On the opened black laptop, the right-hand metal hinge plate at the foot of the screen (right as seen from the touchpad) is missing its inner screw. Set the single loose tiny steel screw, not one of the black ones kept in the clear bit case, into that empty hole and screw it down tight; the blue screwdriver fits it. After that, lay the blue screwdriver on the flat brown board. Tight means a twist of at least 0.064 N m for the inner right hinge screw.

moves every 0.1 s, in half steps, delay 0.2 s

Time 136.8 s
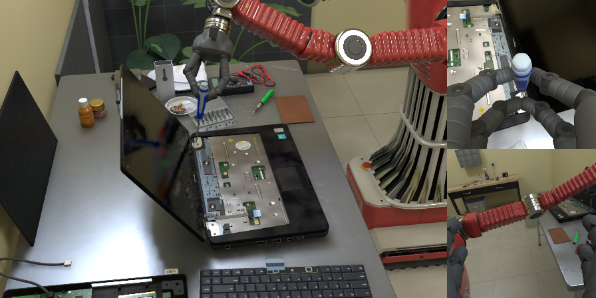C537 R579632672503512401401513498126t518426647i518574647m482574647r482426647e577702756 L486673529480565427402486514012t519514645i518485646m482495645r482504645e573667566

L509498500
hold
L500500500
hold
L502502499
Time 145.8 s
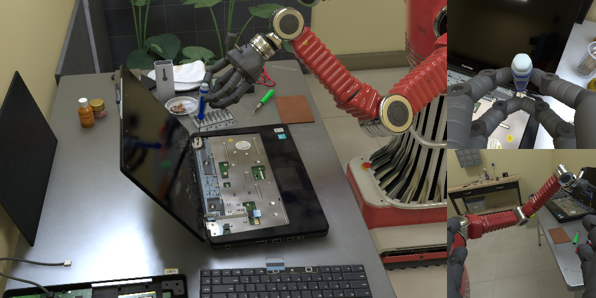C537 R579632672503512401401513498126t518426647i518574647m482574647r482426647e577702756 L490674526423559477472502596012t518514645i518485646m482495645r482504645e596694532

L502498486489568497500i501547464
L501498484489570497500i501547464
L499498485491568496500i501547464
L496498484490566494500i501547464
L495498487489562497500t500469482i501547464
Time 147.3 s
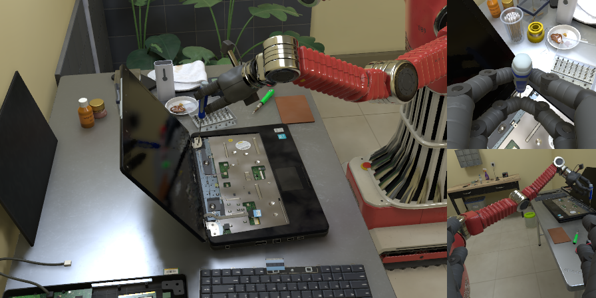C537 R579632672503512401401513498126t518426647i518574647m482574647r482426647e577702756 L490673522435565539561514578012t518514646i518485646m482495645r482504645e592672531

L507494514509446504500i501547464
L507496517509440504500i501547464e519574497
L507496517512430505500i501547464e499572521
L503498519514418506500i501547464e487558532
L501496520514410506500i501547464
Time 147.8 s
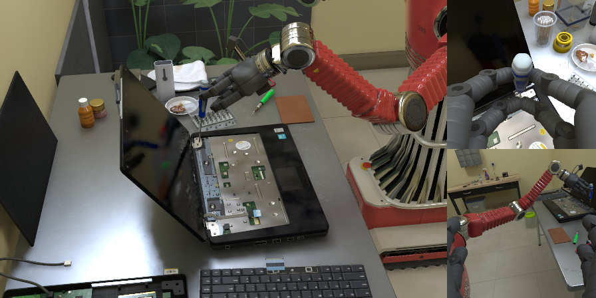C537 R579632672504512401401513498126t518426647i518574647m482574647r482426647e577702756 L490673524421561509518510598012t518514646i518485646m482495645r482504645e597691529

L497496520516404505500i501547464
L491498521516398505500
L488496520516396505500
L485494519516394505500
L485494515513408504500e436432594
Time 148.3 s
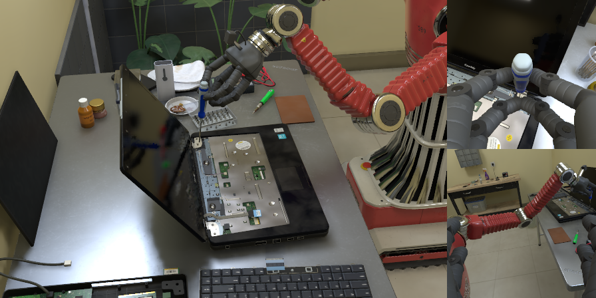C537 R579632672503512401401513498126t518426647i518574647m482574647r482426647e577702756 L489673527436560452437495578013t518514646i518485646m482495645r482504645e586693544

L488494511509424504500e450424582
L491496505508436503500
L493496504506450503500
L495498503505464502500
L498498501503482501500
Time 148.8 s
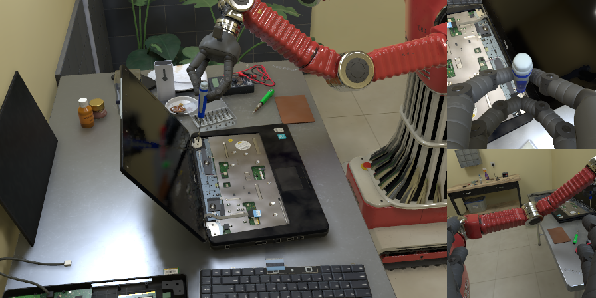C537 R579632672503512401401513498126t518426647i518574647m482574647r482426647e577702756 L487673529476564427403486519012t518514646i518485646m482495645r482504645e573674565

hold
hold
hold
L500498500
L499498498
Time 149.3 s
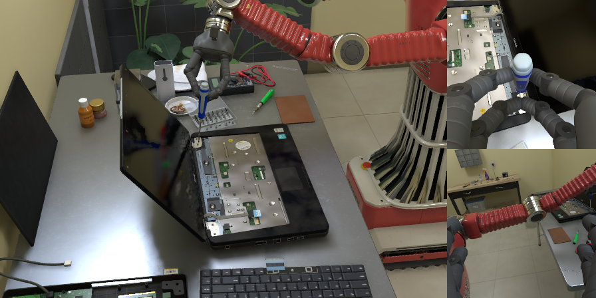C537 R579632672503512401401513498126t518426647i518574647m482574647r482426647e577702756 L486673529480565427402486514012t518514646i518485646m482495645r482504645e572670569

L499500498
L500502500500502500500
L504504498497510499500
L506502499497520499500
L510502497495534498500
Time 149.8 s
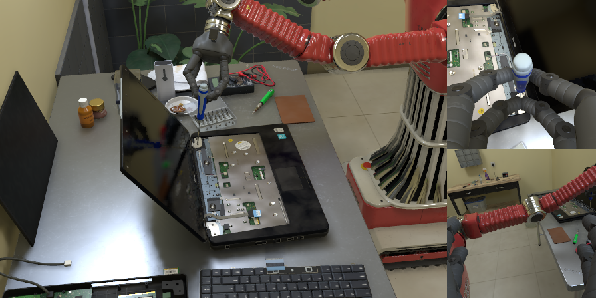C537 R579632672503512401401513498126t518426647i518574647m482574647r482426647e577702756 L486674528478564427402486517012t518514646i518485646m482495645r482504645e573672568

L512502496494546497500
L515502494491560496500
L516502492491570496500e550570415
L517502489488574495500e557558414
L513502486488578495500e559546419
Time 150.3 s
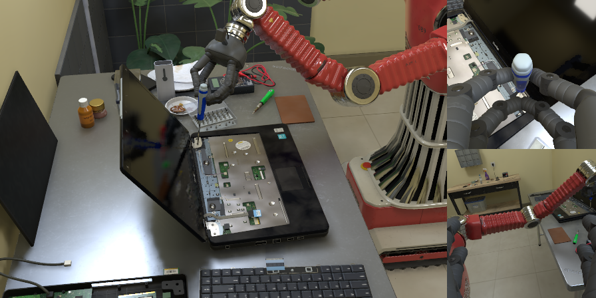C537 R579632672503512401401513498126t518426647i518574647m482574647r482426647e577702756 L488674528450561439419491558012t518514646i518485646m482495645r482504645e581689552

L511500487488576495500e554532431
L510500486488578495500e553518436
L508500485488576495500e546506445
L505500484488578495500
L502498483488576495500
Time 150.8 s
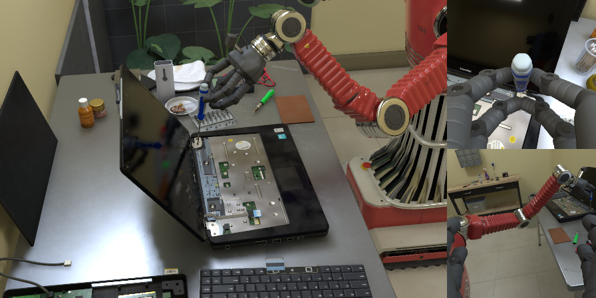C537 R579632672503512401401513498126t518426647i518574647m482574647r482426647e577702756 L490674526422559477473503596012t518514646i518485646m482495645r482504645e595696534

L500498482488578495500
L498498483490576494500
L498498483490574494500
L497498486491566496500
L494498489492556497500
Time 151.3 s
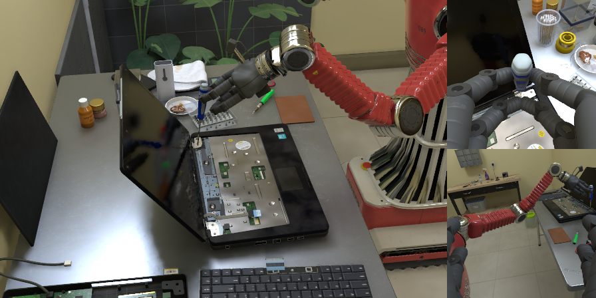C537 R579632672503512401401513498126t518426647i518574647m482574647r482426647e577702756 L490674523428563528545513588012t518514646i518485646m482495645r482504645e596687529

L495498491493540499500
L497498495495528498500i501547464
L500494496496516497500i501547464
L502488499i501547464
L503486501500494500500i501547464
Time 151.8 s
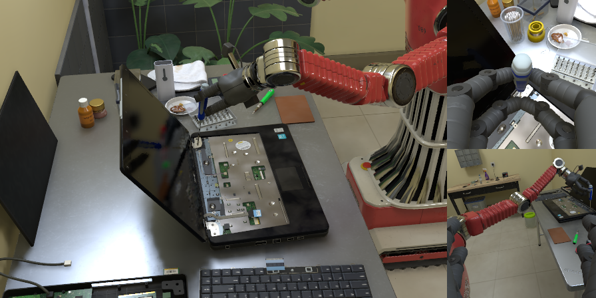C537 R579632672503512401401513498126t518426647i518574647m482574647r482426647e577702756 L489674522439566545569515571012t518514646i518485646m482495645r482504645e590668534

L505490502501484502500i501547464
L506494503504472503500i501547464
L505494506506462503500i501547464
L507494510508452503500i501547464
L507496514511442503500i501547464
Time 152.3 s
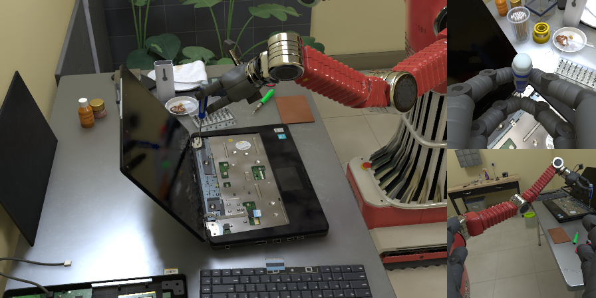C537 R579632672503512401401513498126t518426647i518574647m482574647r482426647e577702756 L490673522431564534554514583012t518514646i518485646m482495645r482504645e593679531

L507496517512432505500i501547464e513574507
L504496516512424505500i501547464
L501496520514416506500i501547464
L498496522514408506500i501547464
L493498522516398505500i501547464
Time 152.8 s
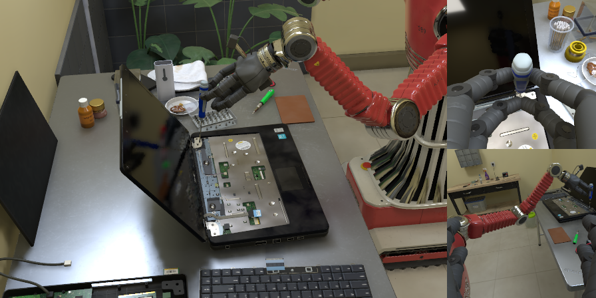C537 R579632672503512401401513498126t518426647i518574647m482574647r482426647e577702756 L490672525420560493495506600012t518514646i518485646m482495645r482504645e595695533

L489496522517394507500i501547464
L485496519517394507500i501547464
L485494515514402506500
L486494512511416503500e444424588
L489496506510432502500
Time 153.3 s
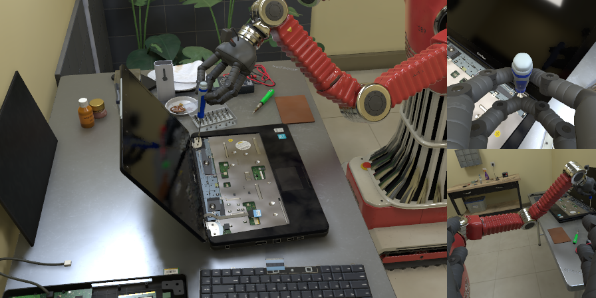C537 R579632672503512401401513498126t518426647i518574647m482574647r482426647e577702756 L488673528449561439419490558013t518514646i518485646m482495645r482504645e580689553

L492496502508444503500
L491498505506456503500
L495498503504472503500
hold
hold
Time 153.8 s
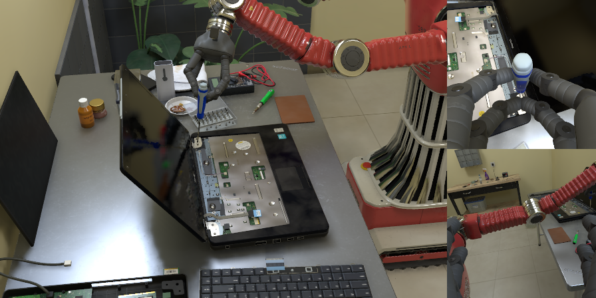C537 R579632672503512401401513498126t518426647i518574647m482574647r482426647e577702756 L486673528479565427402486515012t518514646i518485646m482495645r482504645e572670570

hold
L504498500
hold
L502500499
L500502500
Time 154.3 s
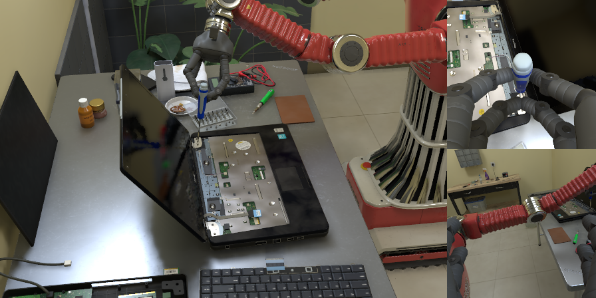C537 R579632672503512401401513498126t518426647i518574647m482574647r482426647e577702756 L486673528479565427402486515012t518514646i518485646m482495645r482504645e572671569

L504504500499510498500
L506502499497520499500
L510502497495534498500
L512502498494546497500
L515502494491560496500e538576426
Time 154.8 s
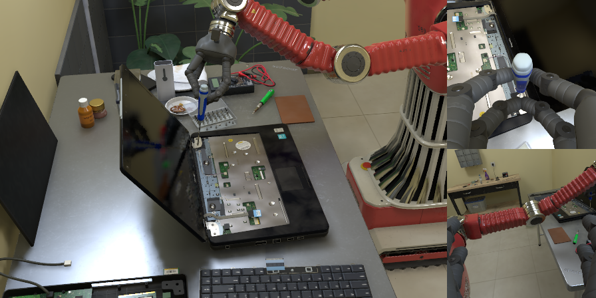C537 R579632672503512401401513498126t518426647i518574647m482574647r482426647e577702756 L487674528470563429405487528012t518514646i518485646m482495645r482504645e574679564

L514502493489568497500e548568419
L515502490488576495500
L512502489488576495500
L510500488488576495500
L509500486488576495500
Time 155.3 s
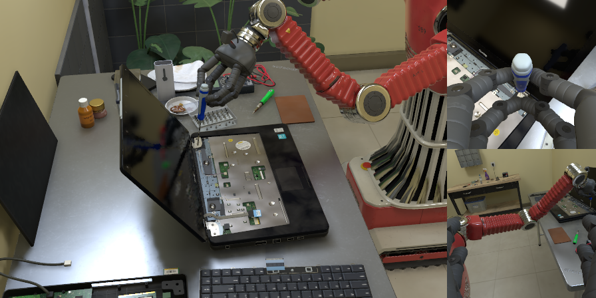C537 R579632672504512401401513498126t518426647i518574647m482574647r482426647e577702756 L489675527432559456443496582012t518514646i518485646m482495645r482504645e586695545

L508500485490576494500e545502443
L505498484490578494500
L502498483489576497500
L501498484489576497500
L498498483488578495500
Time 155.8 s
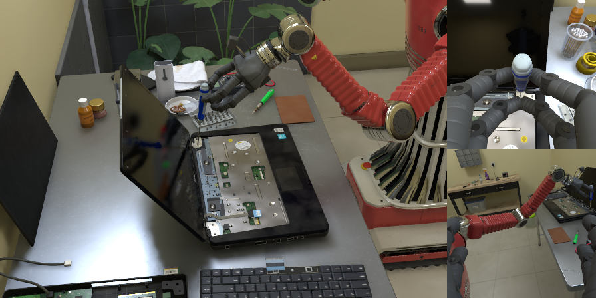C537 R579632672503512401401513498126t518426647i518574647m482574647r482426647e577702756 L490675525420560496500507600012t518514646i518485646m482495645r482504645e596696532

L495498482488576495500i501547464
L495498487491566496500i501547464
L496498488491556496500i501547464
L496498493494540497500i501547464
L496498493495528498500i501547464
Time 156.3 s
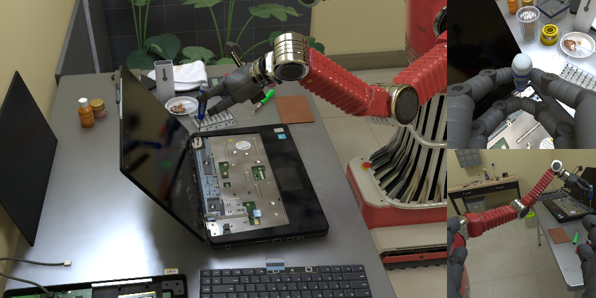C537 R579632672503512401401513498126t518426647i518574647m482574647r482426647e577702756 L489674523433564538558514580012t518514646i518486646m482495645r482504645e592678532

L500492496t500468481i501547464
L502488499i501547464
L504488500500494500500i501547464
L505488502501488502500i501547464
L506492503503474501500i501547464
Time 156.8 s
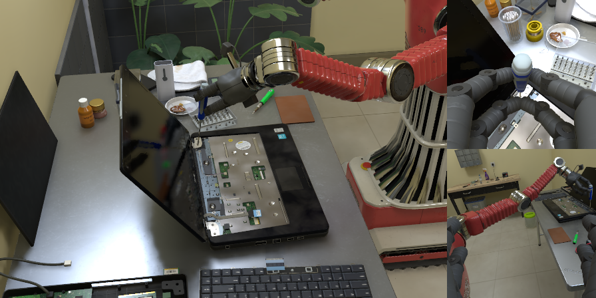C537 R579632672503512401401513498126t518426647i518574647m482574647r482426647e577702756 L489673522438565544567515573012t518514646i518485646m482495645r482504645e590669534

L505496506505462502500i501547464
L506496512509450504500i501547464
L508496511512442505500i501547464
L507496514512434505500i501547464
L505494518512424505500i501547464
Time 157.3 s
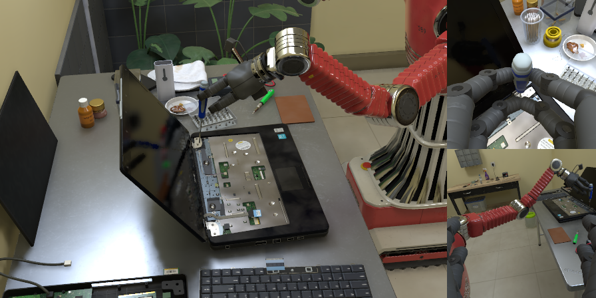C537 R579632672503512401401513498126t518426647i518574647m482574647r482426647e577702756 L490673523423562518531511595012t518514646i518485646m482495645r482504645e595687530

L501496520513418504500i501547464
L498498522516412505500i501547464
L494498519516404505500i501547464
L490496519516398505500i501547464e440480572
L487494518517394507500i501547464e429458589
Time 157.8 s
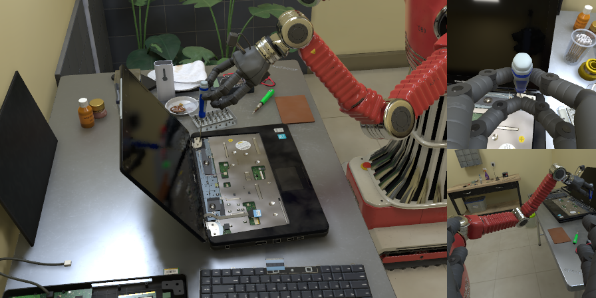C537 R579632672503512401401513498126t518426647i518574647m482574647r482426647e577702756 L490673526428559464455498589012t518514646i518485646m482495645r482504645e592695537

L485494515514398506500i501547464e429438598
L488496511512414505500i501547464
L489496508511428503500i501547464
L491498505508444503500i501547464
L493496504505454502500i501547464
